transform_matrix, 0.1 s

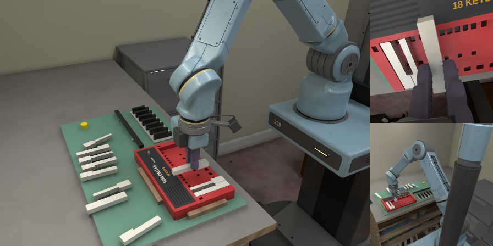R 576 111 80, 0 0 -100, 1 -100 0, 12. Base. Camera 855 626 514, -39 -78 -49, -90 44 0
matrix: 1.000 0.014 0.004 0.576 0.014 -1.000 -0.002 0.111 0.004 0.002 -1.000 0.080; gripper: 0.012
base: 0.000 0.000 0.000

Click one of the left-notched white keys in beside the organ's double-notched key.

matrix: 1.000 0.016 0.001 0.554 0.016 -1.000 -0.002 0.123 0.001 0.002 -1.000 0.068; gripper: 0.000
